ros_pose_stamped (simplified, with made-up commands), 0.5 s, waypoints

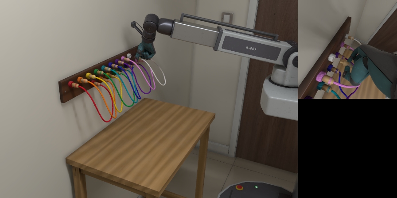R 756 165 307, 43 29 -86, -5 -94 -34, 0, tips 16 36 105, 19 59 103, 7 32 70, -8 29 64, -17 31 56. Base. Camera 92 1529 784, 37 -83 -42, -91 -41 1
pose: {position: {x: 0.7561, y: 0.1646, z: 0.3073}, orientation: {x: -0.962, y: 0.062, z: -0.212, w: 0.162}}
gripper: {position: 0.0000}
thumb: {thumb_x: 0.0155, thumb_y: 0.0361, thumb_z: 0.1047}
index: {index_x: 0.0189, index_y: 0.0588, index_z: 0.1031}
middle: {middle_x: 0.0070, middle_y: 0.0322, middle_z: 0.0698}
ring: {ring_x: -0.0075, ring_y: 0.0288, ring_z: 0.0637}
little: {little_x: -0.0168, little_y: 0.0309, little_z: 0.0562}
base: {forward: 0.0000, left: 0.0000, turn_left: 0.000}

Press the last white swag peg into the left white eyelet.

pose: {position: {x: 0.7558, y: 0.1645, z: 0.3068}, orientation: {x: -0.962, y: 0.061, z: -0.213, w: 0.162}}
thumb: {thumb_x: 0.0187, thumb_y: 0.0500, thumb_z: 0.0947}
index: {index_x: 0.0219, index_y: 0.0449, index_z: 0.0944}
middle: {middle_x: 0.0069, middle_y: 0.0322, middle_z: 0.0690}
ring: {ring_x: -0.0080, ring_y: 0.0290, ring_z: 0.0621}
little: {little_x: -0.0163, little_y: 0.0309, little_z: 0.0555}
base: {forward: 0.0006, left: -0.0003, turn_left: 0.000}
